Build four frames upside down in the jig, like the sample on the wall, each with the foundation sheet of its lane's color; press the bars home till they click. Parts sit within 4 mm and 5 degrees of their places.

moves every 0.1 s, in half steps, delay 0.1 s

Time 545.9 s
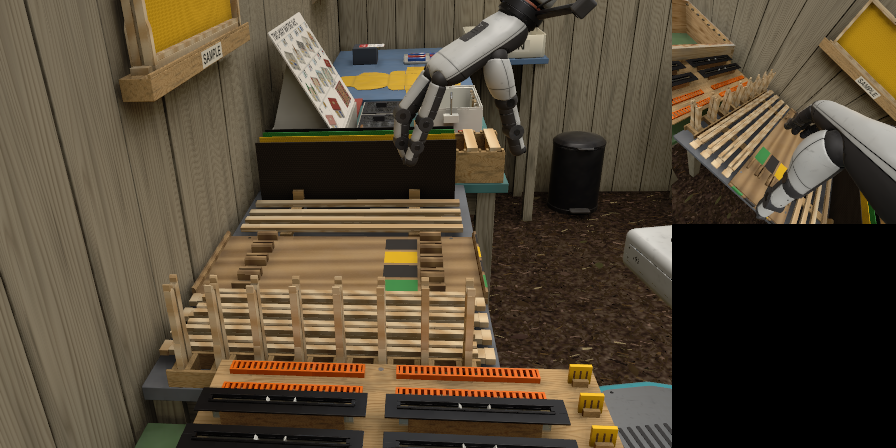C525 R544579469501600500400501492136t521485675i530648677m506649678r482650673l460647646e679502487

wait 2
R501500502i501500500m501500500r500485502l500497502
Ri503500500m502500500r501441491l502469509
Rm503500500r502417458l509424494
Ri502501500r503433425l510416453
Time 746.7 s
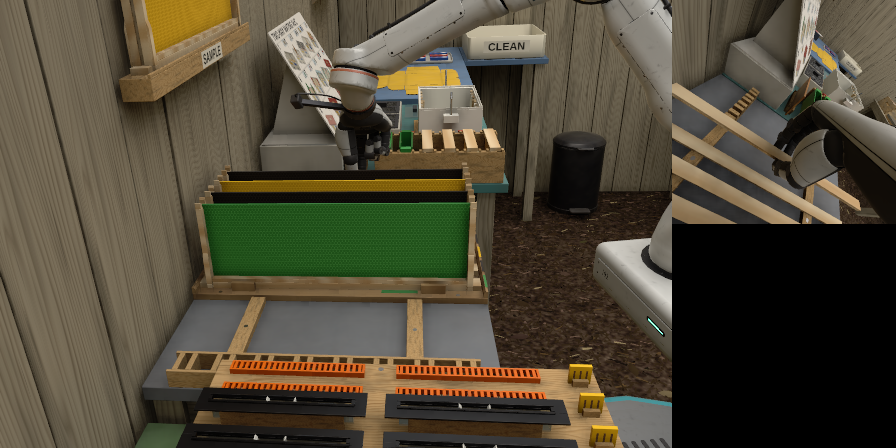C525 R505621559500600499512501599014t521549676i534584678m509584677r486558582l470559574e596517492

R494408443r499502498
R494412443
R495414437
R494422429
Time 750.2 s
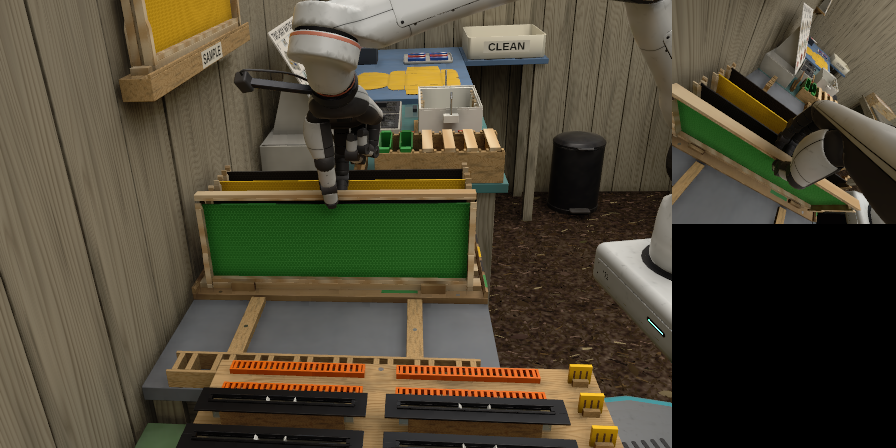C525 R494597477500600501512499599014t521549676i534584678m509584677r485560580l469560572e596515463

R502512501
R502508501
hold
hold
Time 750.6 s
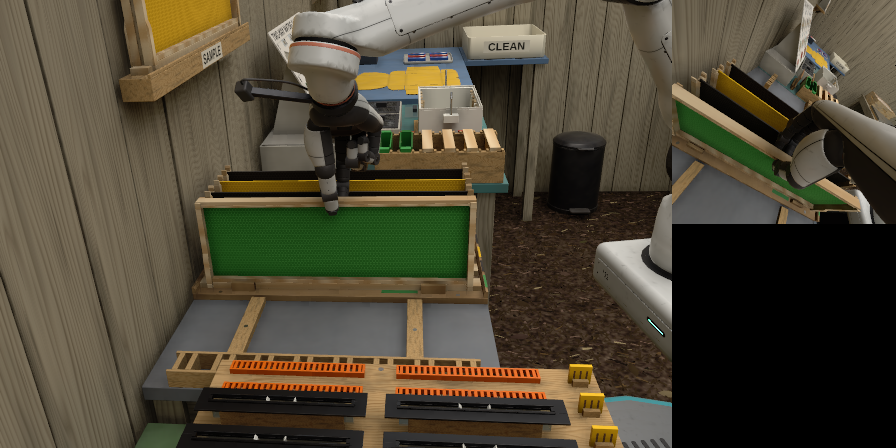C525 R495599477501600501512499599014t521549676i534583678m509584677r485560580l469560572e595516463

hold
R500500500t501520494i497489496m500490496r500501500
Rt503531488i496483494m499485493l500500501
R501502502t503533487i497482493m499484493
R501504502t504533487
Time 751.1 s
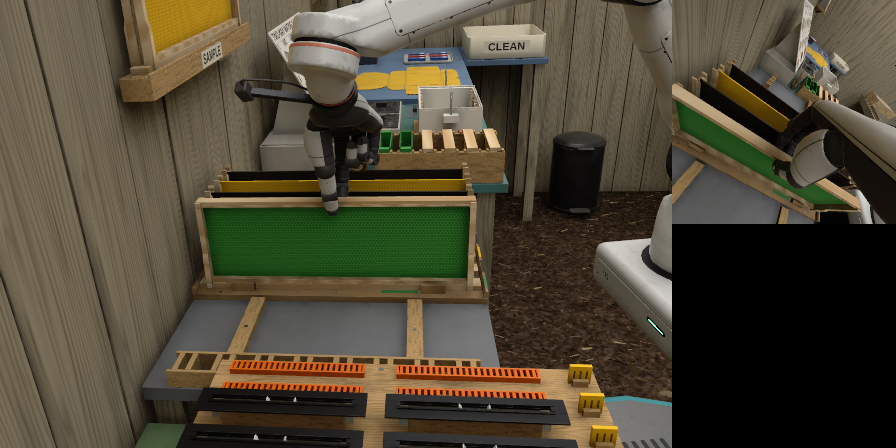C525 R494599477501600501512499599013t521549676i533583677m509584677r486560580l469560572e595516463

R502508501m499484493l501500500
R502512499
R502514499
R502516499
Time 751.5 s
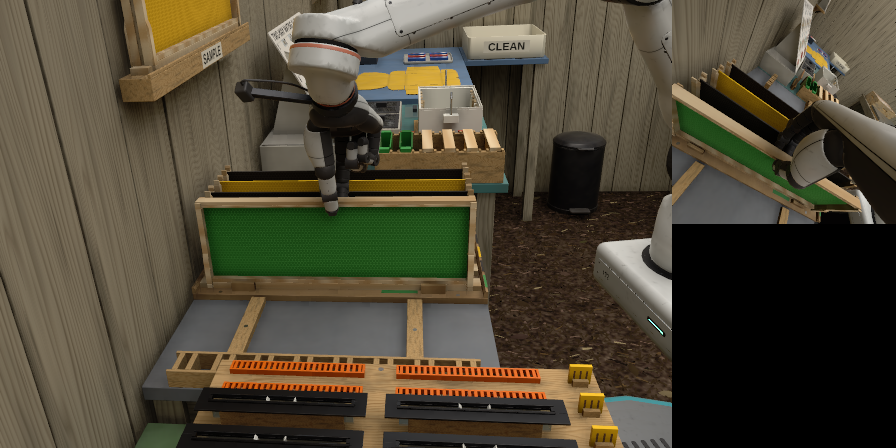C525 R494599477500600501513499599013t521549676i534583677m508583677r486561580l469560573e595516463

hold
R500514500
hold
hold
R502508499t502517495i498491497m500492497
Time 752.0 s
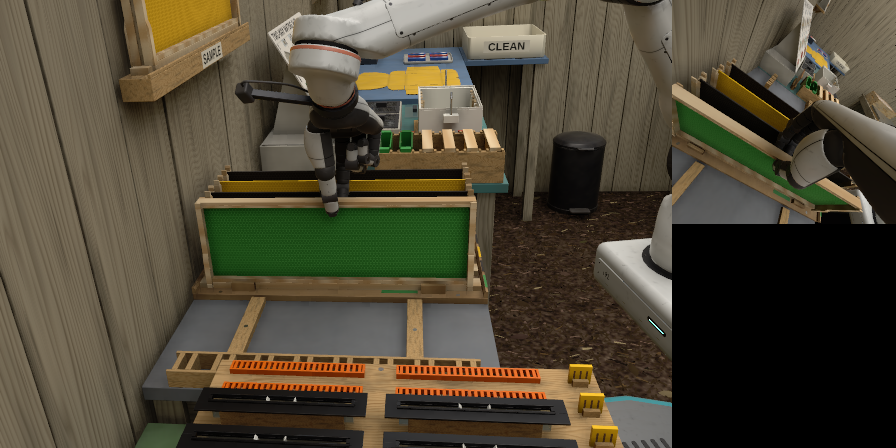C525 R494600477500600501513499599013t520549676i534583677m508583677r486561580l469560573e595516463

R502502499t501500500i500499500m500499500
R502500499t500499500i500501500m500501500
Rt500499500i500502500m500502500
R502496501t500499500i500502500m500502500
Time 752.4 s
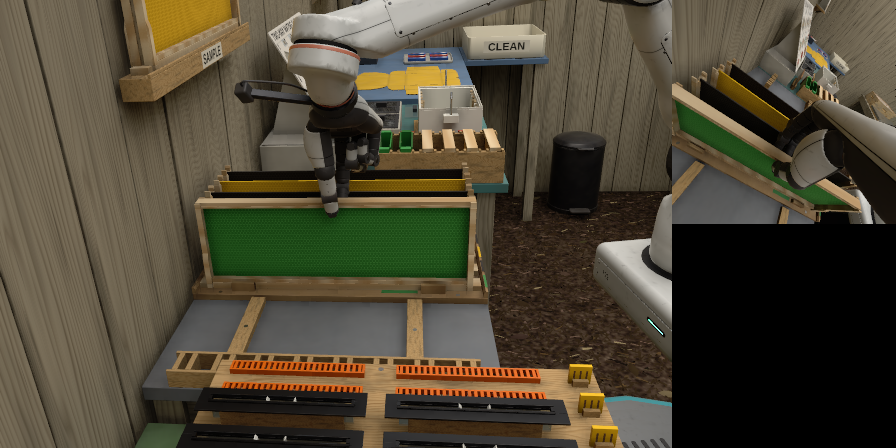C525 R494600477501600501513499599017t520546676i534584678m508584677r486561580l469560573e595516463

R502488501t500498500i500503500m500502500
R502472501t500497500i500503500m500503500
R502462506t500499500
R505462524t500499500m500502500r500499502l500499502
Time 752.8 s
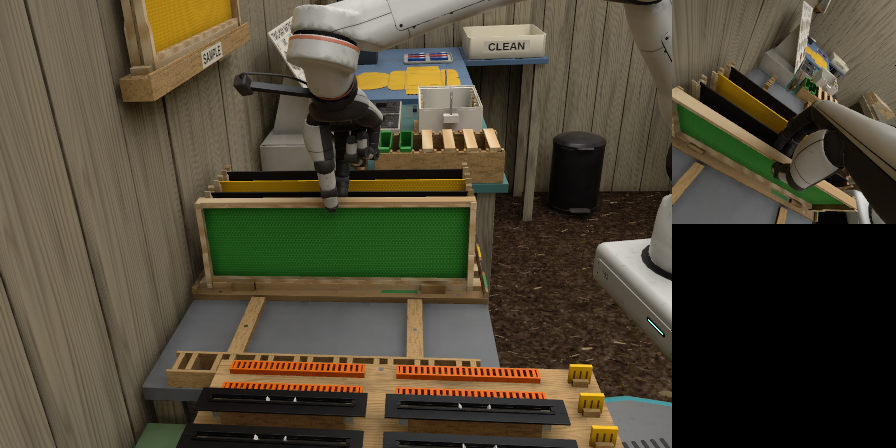C525 R494596477501600501512499599023t520544676i534588678m508588678r486561580l469560573e595516463

R506466550t501499500i500501500r500498506l501497507
R511478582500500500500i500502500m500501500r500499504l500498504
R513492604r500498509l501497505
R515498612m500501500l501498504
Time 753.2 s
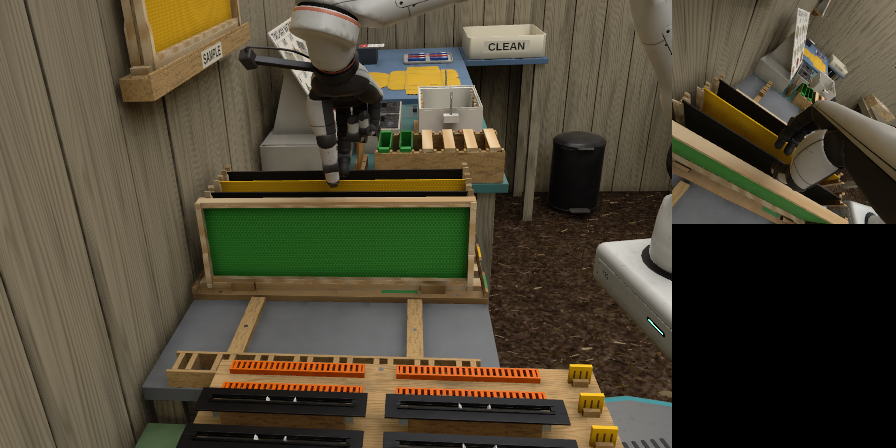C525 R496591490501600501512499599025t521543676i534589678m508589678r486559585l469557578e598513467

R515498612r500499507l502498504
R516496614l501500502
R514498615l501500502
R515502612
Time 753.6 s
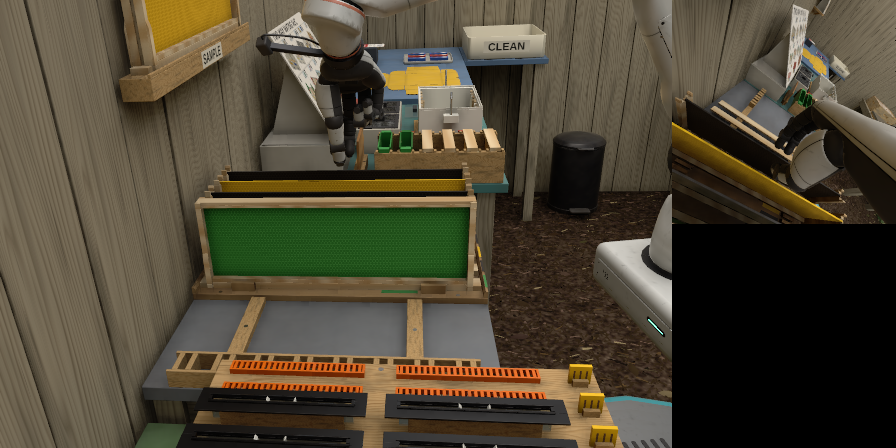C525 R499590515501600500512500599026t521543676i534590678m509590678r486557593l470555582e602511474

R514512608l500501502
R513536598
R511564582
R510588564
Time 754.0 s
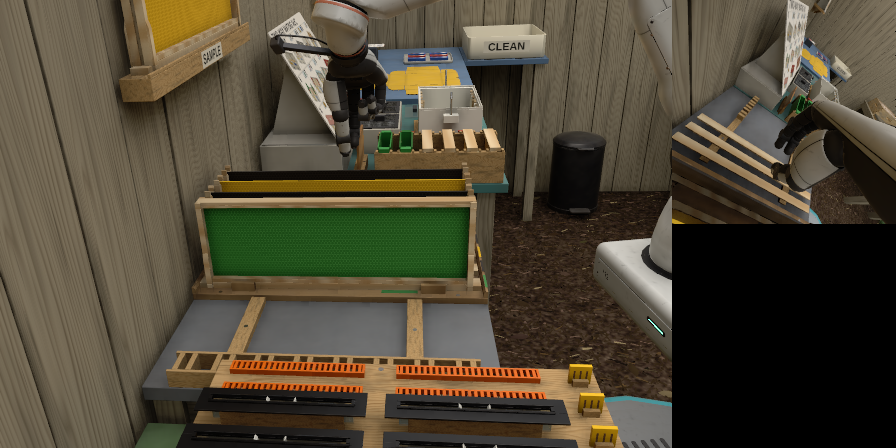C525 R502596537501600499512500599026t521543676i534590678m509590678r486557594l470556585e602511481

R508602550
R507604540
R507602538
R504582530
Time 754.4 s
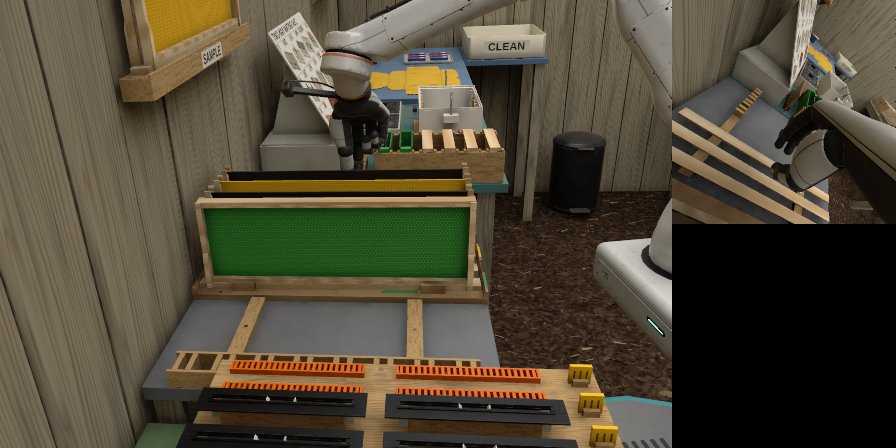C525 R503617548501600500512500599026t521543676i534590678m509590678r486557594l470556585e597515486

R504556520
R503526510
R502510501
hold
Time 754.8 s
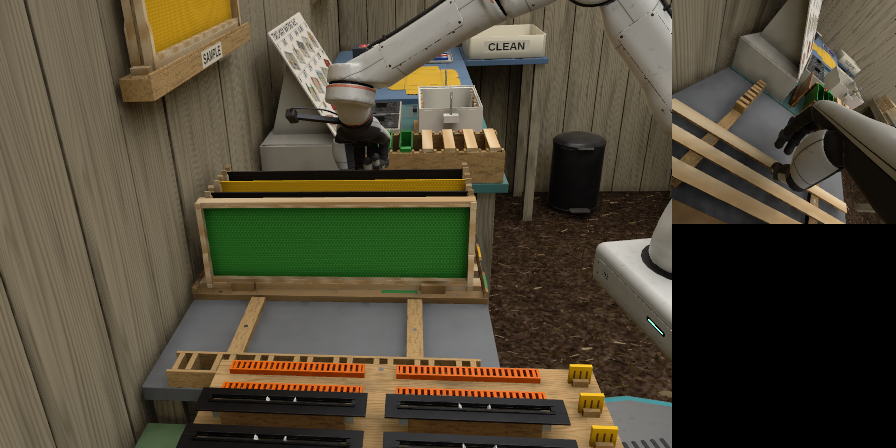C525 R504628552501600500512500599026t521543676i534590678m509590678r486557594l470556585e593518489

hold
R502498499500498500500
hold
R502508499
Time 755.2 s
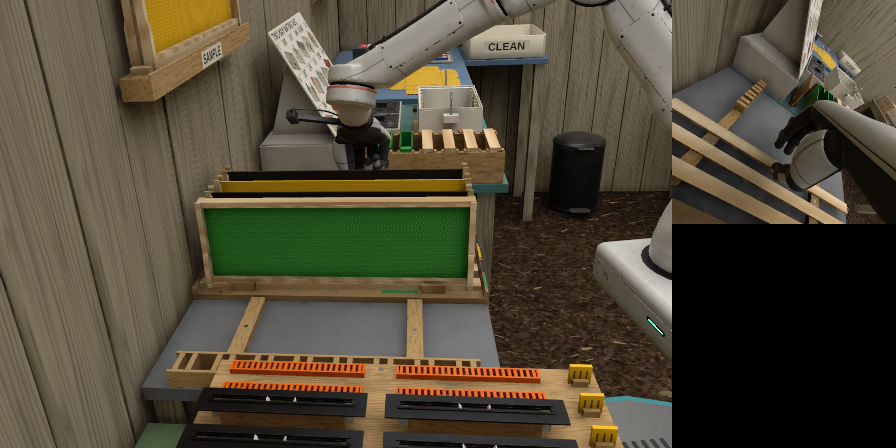C525 R504628552501600500511500599026t521543676i534590678m509590678r486557594l470556585e593518489

R501528498
R504540499
R503532503
R504518507i500496500m500496500
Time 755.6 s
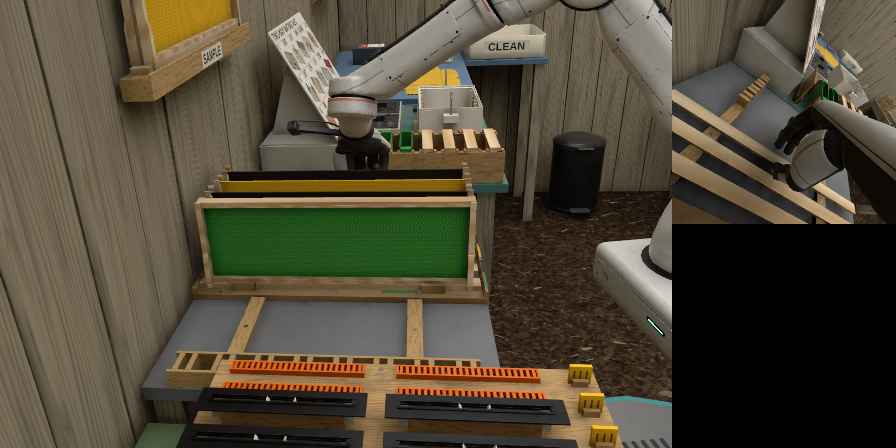C525 R504634552501600500511500599026t521543676i534590678m509590678r486557594l470556585e591520490

R504508505t500499500
R502504501i500496500m500496500
Ri500496500m500496500
Ri500496500m500496500
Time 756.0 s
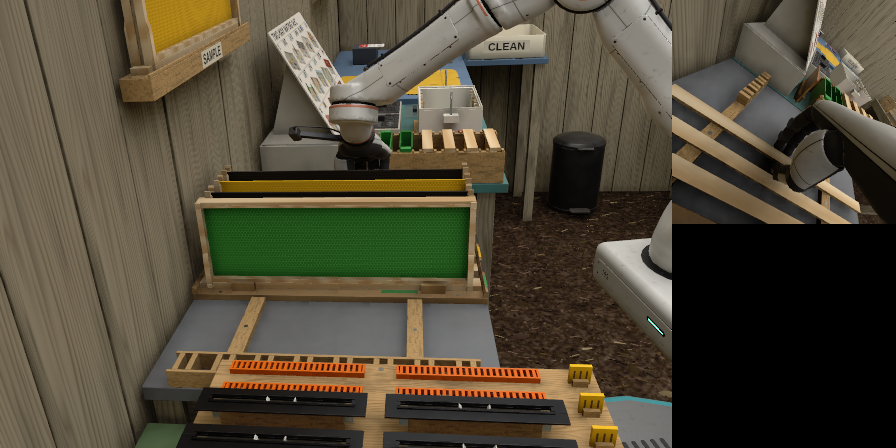C525 R504637552501600500511500599022t521542676i534586678m508586678r486557594l470556585e590521490

Ri500496500m500496500
Ri500496500m500496500
Ri500496500m500496500
Ri500495500m500495500
